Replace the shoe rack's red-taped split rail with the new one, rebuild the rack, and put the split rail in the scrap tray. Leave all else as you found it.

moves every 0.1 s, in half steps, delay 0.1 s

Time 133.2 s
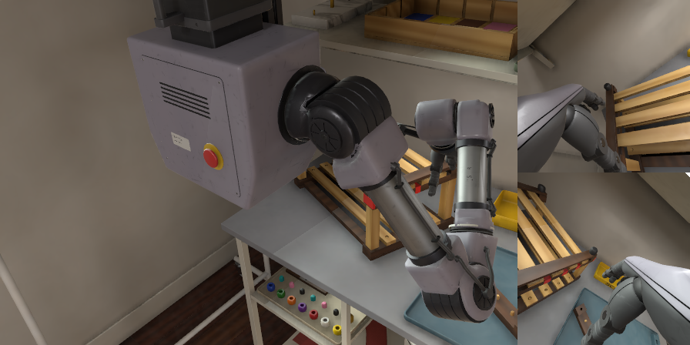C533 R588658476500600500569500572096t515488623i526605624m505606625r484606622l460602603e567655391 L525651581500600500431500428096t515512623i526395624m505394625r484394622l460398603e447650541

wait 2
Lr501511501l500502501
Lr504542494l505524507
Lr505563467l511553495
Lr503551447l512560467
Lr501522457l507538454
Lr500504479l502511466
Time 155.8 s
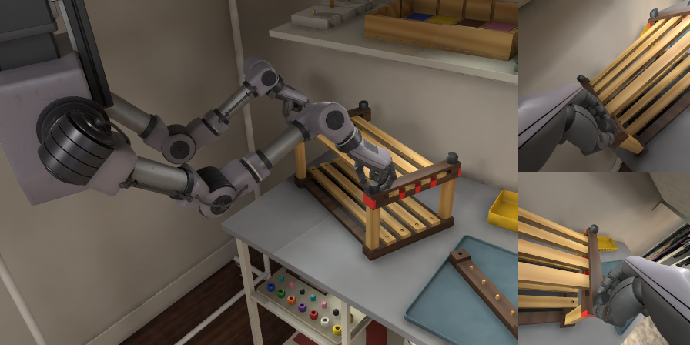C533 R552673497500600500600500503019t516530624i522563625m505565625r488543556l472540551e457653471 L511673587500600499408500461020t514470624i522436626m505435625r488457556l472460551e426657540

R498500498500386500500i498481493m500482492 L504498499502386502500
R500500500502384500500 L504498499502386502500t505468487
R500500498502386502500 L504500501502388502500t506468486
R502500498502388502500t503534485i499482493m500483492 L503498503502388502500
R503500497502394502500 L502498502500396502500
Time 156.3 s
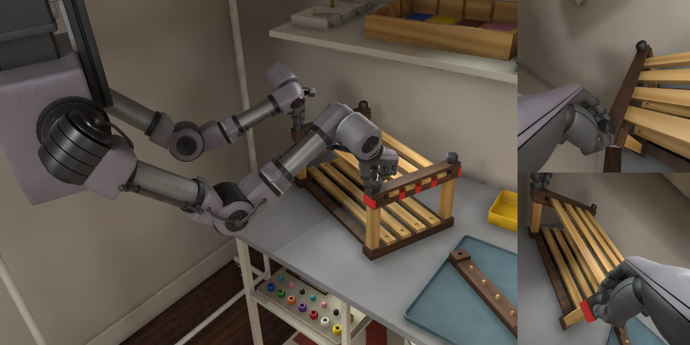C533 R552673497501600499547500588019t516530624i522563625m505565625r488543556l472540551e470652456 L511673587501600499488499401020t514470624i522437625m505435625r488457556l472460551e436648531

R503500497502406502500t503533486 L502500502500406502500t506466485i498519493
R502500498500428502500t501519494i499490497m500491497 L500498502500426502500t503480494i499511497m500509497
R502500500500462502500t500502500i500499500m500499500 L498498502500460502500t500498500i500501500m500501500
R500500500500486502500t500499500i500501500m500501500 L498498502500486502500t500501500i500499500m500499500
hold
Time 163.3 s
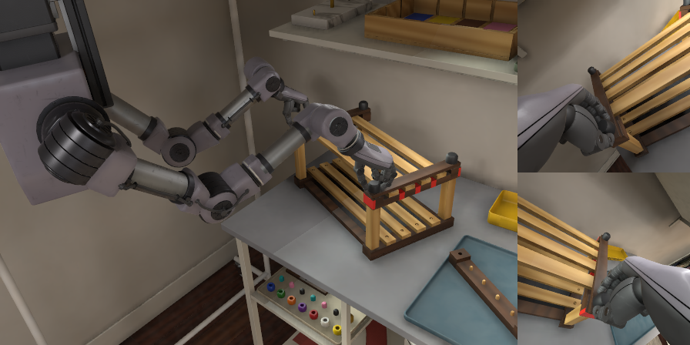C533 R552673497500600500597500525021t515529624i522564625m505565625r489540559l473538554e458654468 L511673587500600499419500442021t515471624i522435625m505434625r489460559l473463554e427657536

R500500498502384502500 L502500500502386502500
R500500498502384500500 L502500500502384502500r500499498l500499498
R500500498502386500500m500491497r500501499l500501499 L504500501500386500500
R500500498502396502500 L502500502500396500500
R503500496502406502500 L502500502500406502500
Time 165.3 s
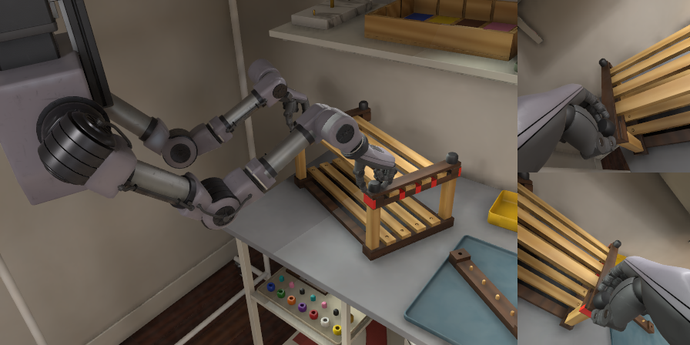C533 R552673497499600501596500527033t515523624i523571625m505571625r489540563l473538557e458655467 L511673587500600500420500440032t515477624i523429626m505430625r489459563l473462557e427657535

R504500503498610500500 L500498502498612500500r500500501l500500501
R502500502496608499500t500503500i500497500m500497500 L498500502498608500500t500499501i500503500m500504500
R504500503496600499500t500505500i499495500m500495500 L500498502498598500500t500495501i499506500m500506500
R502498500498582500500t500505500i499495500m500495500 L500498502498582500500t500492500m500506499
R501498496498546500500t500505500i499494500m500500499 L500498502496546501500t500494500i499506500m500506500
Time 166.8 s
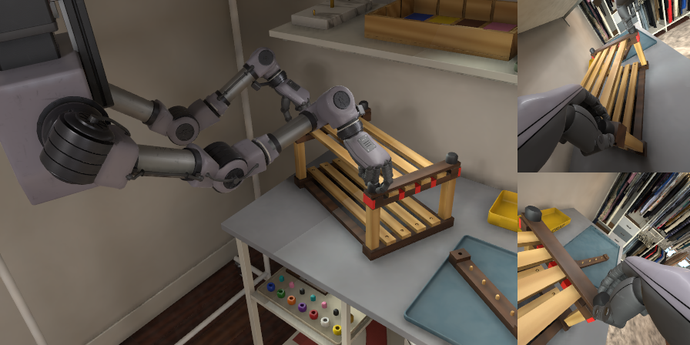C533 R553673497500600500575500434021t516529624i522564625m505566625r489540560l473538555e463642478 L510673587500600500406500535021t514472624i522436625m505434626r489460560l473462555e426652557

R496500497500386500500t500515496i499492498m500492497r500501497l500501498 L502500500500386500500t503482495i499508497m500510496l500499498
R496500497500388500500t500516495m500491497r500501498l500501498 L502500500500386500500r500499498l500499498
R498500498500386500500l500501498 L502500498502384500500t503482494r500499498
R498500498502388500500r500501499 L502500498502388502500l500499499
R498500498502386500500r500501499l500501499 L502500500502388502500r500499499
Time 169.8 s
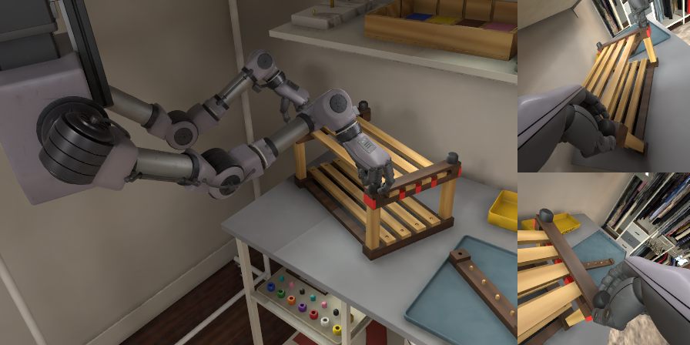C533 R553673497501600501572500431028t515526624i522568625m505569625r489540566l473538559e463641478 L510673587500600502408499539027t515475624i522432625m505433626r489460566l473463559e426652557

R500500500498516502500i500498499m500499499 L498500502498516500500t500498499i500500499m500502499
R498502500500504500500t501511497i500496498m500497498r500500498l500500499 L498502500t501491498i500503499m500504498r500500499l500500499
R500502500500484500500t502516495i499492497m500492497r500500497l500500497 L498502500500484502500t501484495i499507498m500508496r500500497l500500497
R500502500500446500500t502513496i499494498m500494498 L500500498500448502500
R498500502500414500500i499493499m500494498r500500497 L500500498500414500500t502485496i499508498m500509497r500500497
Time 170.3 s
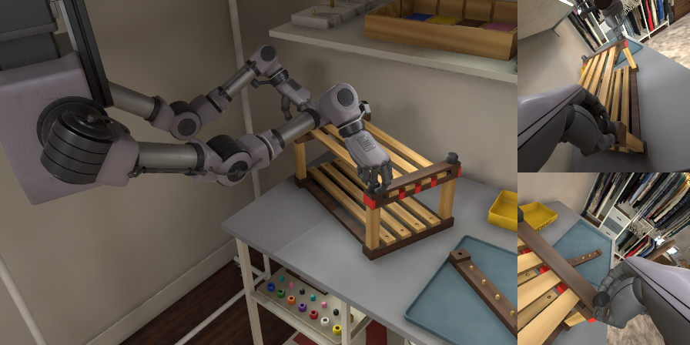C533 R553673497500600500561500421023t514528624i522566625m505567625r489540564l473538558e466637479 L510673587500600500414500552022t515472624i522434625m505435625r489460565l473463558e427649560

R496500499500398500500t502513496i499492498m500493498r500500497l500500498 L500500498500396500500t503483496i499509498m500510497r500500497l500500498
R496500499500390500500t501515496i499490498l500500498 L502500498500388500500t503483495m500510496l500500498
R498500498500388500500t501517495m500492497r500500497l500500498 L502500498500388500500r500500497l500500498
R498500498500386500500l500501498 L502500498500386500500l500499498
R498500498500386500500i499490497r500501497l500501498 L502500498502384500500i499509497r500499497l500499498
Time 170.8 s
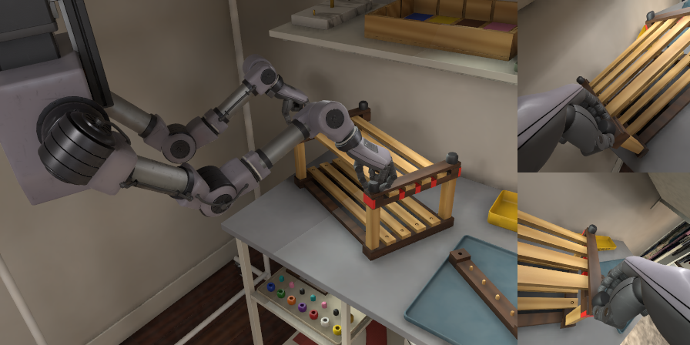C533 R552673497500600500600500500022t515529624i522566625m505566625r489540560l473538555e457653471 L511673587500600499407500464021t514471624i522435625m505436625r489460560l473463554e426657541

R498500498500388500500m500493498l500501498 L502500500502386502500
R498500498500386500500 L502500500502386502500
R500500498500386502500r500501498l500501498 L504500501502388502500m500509497r500499498l500499499
R500500498500384502500 L504500501502386500500
R501500496502392502500 L504500501502390500500
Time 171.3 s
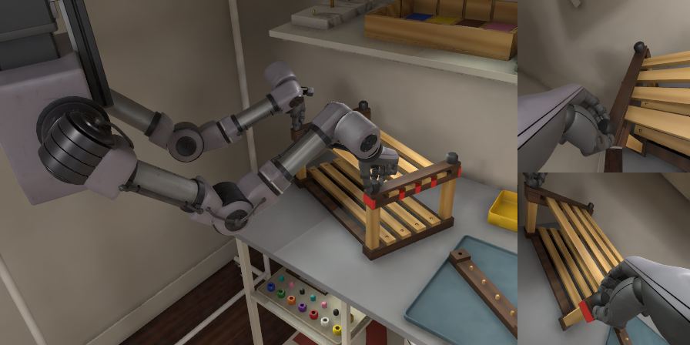C533 R552673497501600499550500587022t515529624i522565625m505565625r488542557l472539552e469652456 L511673587500600499484499401021t514472624i522435625m505436625r488458557l473461552e436648531

R501500496502402502500 L502500500500400500500t504482495r500499499l500499499
R500500498499426504500t501510498i500495499m500496499 L500500502500424502500t502490498i500504499m500505498
R500500498500458502500t500501500i500499500m500499500 L498500502500458502500t500499500i500501500m500501500r500500501l500501500
R498500498500484502500t500499500i500501500m500501500 L498500502500482502500t500501500i500499500m500499500r500501501l500501501
hold
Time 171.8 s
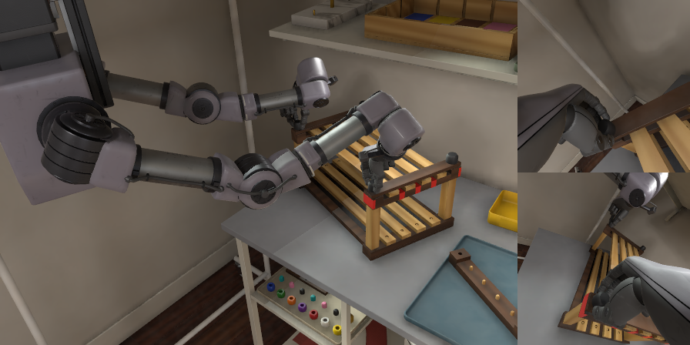C533 R553672497501600500477500597023t516528624i522566625m505565625r488542556l472540551e484634454 L511672587500600500556500417023t513473624i522435625m505435625r488457556l472460551e449626538

R500502500500514502500t499500500i500501500m500501500 L500500500500514500500t501500500i500499500m500499500
R500502500500546502500t499499500i500501500m500502500 L500500498500546500500t501501500i500499500m500499500
R498502502500574500500t500497500i500503500m500504500 L498502498500574500500t500504500i500496500m500496500
R497502504500594500500m500503500 L498502498500596500500
R497500504500606500500 L498500498500606500500t500502500m500497500
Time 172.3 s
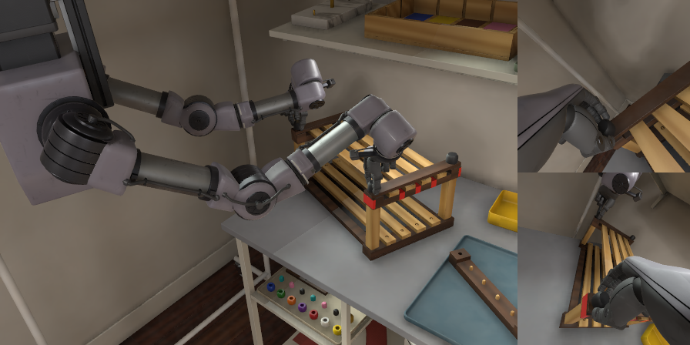C533 R552673496500600500506500600028t515525624i522568625m505568625r488542556l472540551e479643453 L511673587500600499531499405028t514475624i522432625m505432626r488458556l473461552e444637535

R500500502500612500500i500501500r500499504l500499504 L496500499502612498500r500501504l500501503
R500500502500614498500i500501500m500501500r500498506l501498505 L496500499502614498500t501500500r500501505l500501505
R502500502498612498500r500498508l501498506 L498498500500612498500r500501505
R502500502498612500500l500499505 L500498500500612500500t501500500r500501505l500501504
R501500504498614500500r500500504 L498498502500614500500r500501505
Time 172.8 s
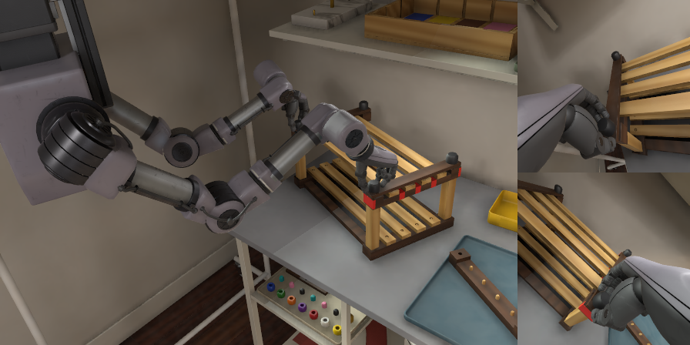C533 R552673497500600501588500548032t516523624i523571625m505571625r489540562l473538556e461655464 L511673587500600500436500423033t514477624i523430625m505429626r489459561l473462556e429655532

R503500503498612500500 L498500502500612500500l500500502
R503498505498614500500l500500501 L500498502498614500500
R504498503498612500500t499502500i500498500m500498500r500500501 L500498500498612500500t500498500i500501500m500503500
R504498503496602499500t499505500i500495500m500495500 L498498502498604500500t500495500i500505500m500506500
R502498498496582499500 L498500502498582500500i499508500
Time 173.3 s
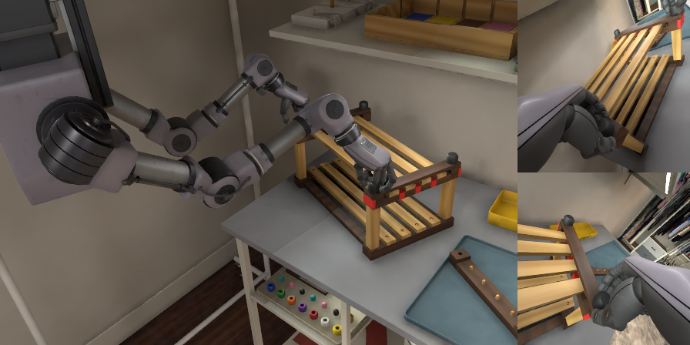C533 R553673497500600502586501448032t515523624i523570625m505571625r489540566l473537559e460646477 L510673587500600501401499517032t515477624i523430625m505430626r489460566l473462559e425655552

R501498496498548500500t500504500i499495500m500495500 L500500502496548499500t500495500i500504500m500500499
R500500498t500504500i499495500m500499500 Lt501500500i500499500m500502499
R500502500500502502500t501504499i500498499m500498499 L498500500498502502500t501493498i500502499m500505498r500500499
Rt501511497i500496498m500495498r500500498l500500498 L500500500500500502500t501488497i500506499m500508498r500500497l500500497
Rt502516495i499493498m500492497r500500497 Lt501487497
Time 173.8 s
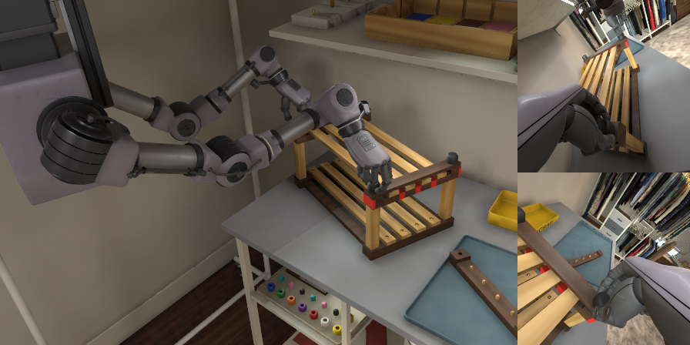C533 R553673497500600500560500420023t515528625i522565626m505567626r489540566l473537559e467636479 L510673587501600500415500553024t515473624i522433625m505434625r489460566l473462559e427649560

R498500500t501512497i500495499m500494498l500500497 Li500505499m500507498r500500497
Ri500494499m500493498r500500497 Li500505498m500508497r500500497l500500498
Rr500500497l500500498 Lt500487496i500506498l500500498
R500500500l500500498 Lr500500497l500500498
Rr500500497l500500498 Lt501486496r500499497l500499498
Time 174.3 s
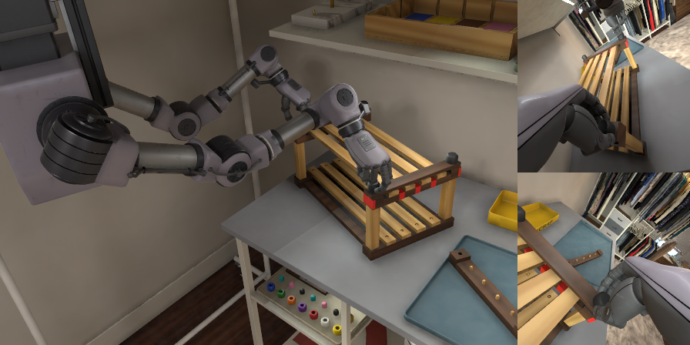C533 R553673497500600500560500420021t515529624i522564625m505566625r489540562l473537556e466636479 L510673587500600500415500553022t515472624i522435625m505435625r489460561l473462555e428648560

L498500500l500499498
Rt501512497r500501497l500501498 Lm500509497r500499498l500499498
Lt501486496r500499498l500499498
Lt501485496i500506498
Rt501513496r500501499l500501498 Lr500499499l500499499
Ri500494498m500493497r500501499 Lt501484496r500499499l500499499
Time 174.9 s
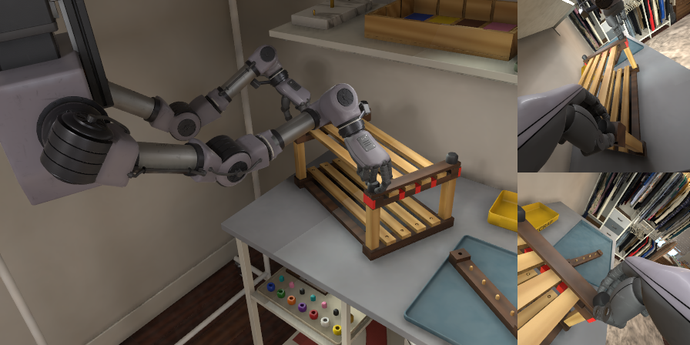C533 R553673497500600500560500420021t515529624i522564625m505566625r488541557l473538553e467636479 L510673587500600500415500553021t515471624i522435625m505435625r488458556l472461552e428649560

R500500500500478500500t501514496i500493498r500501499 L500500500500478500500t501484495i500507498r500499499
R500500502500444500500r500501499l500501499 L500500500500444500500m500510496
R496500499502414500500 L500502498500414500500t501483495
R496500499500398500500t501515496m500492497 L502502498500398500500m500511496
R498500498500390500500t501517495i499492498m500491497 L502500498500390500500
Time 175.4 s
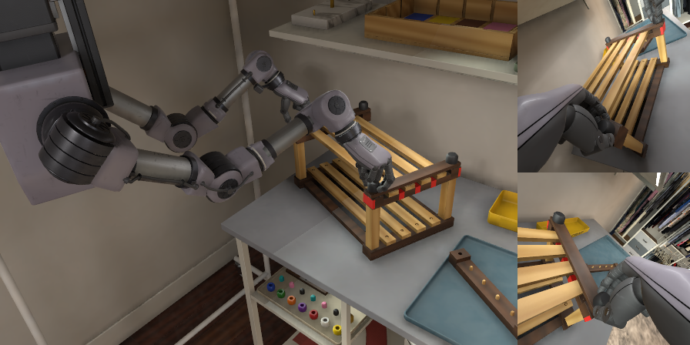C533 R553673497499600500590501456021t515529624i522564625m505566625r488543556l472540551e461645477 L510673587500600500400500510021t514471624i522435625m505435625r488457555l472460551e425654554

R498500498500388500500 L502500498500388500500
R498500498500386500500 L502502498502384502500
R498500498500388500500 L502500498502388502500
R498500498500384500500 L502500500502386502500
R500500498502388500500 L502502500502388500500
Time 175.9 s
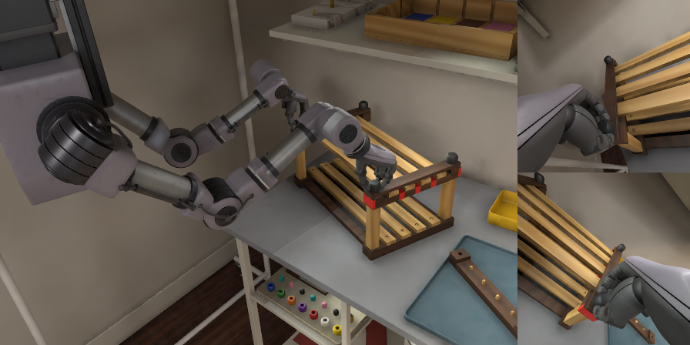C533 R552673497500600499584500555020t515529624i522564625m505565625r488543556l472540551e460655465 L511673587500600499441499419021t514471624i522435625m505434625r488457555l472460551e429655533

R500500498502388502500 L502502500502388502500
R500500498500386502500 L502500500500388502500
R500500498502392502500 L502500502500392502500
R500500498502404502500m500492497 L502502502500402500500t502484495m500510496
R500500498502432502500t500508498i500496499m500496499 L500500502500432500500t501492498i500503499m500505498
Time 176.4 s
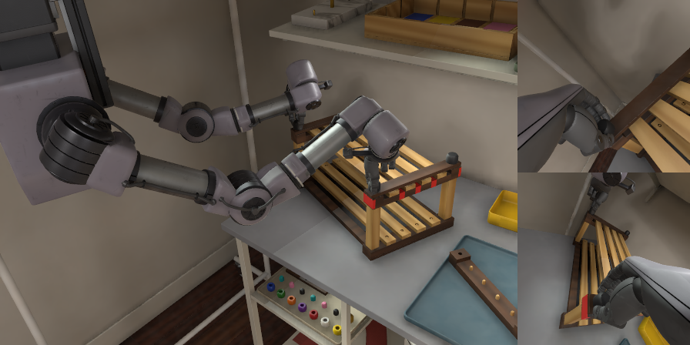C533 R552673497501600500499500600020t515529624i522564625m505565625r488543556l472540551e478644453 L511673587500600500537500407021t514471624i522436625m505434625r488457555l472460551e443638535

R500500498500464502500t499500500i500499500m500500501 L498500502500466502500t501500500i500499500m500500501
Rt500499500i500501500m500501500 L498500500500488502500t500501500m500499500
R500502500500498502500 Li500499500
R500502500500520502500t500499500i500501500m500501500 L500502500498520500500t500500499i500499500m500499500
R500500500500554502500i500502500m500502500 L502502498498552500500t500501500i500498500m500498500
